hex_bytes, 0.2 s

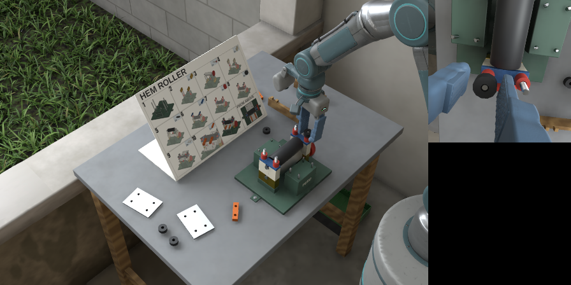R 234 1035 1056, 0 100 0, -57 0 82, 35. Base. Camera 1189, -2 72 70, 100 3 0

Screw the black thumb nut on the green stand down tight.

8597F38038007F725C9C3800800800
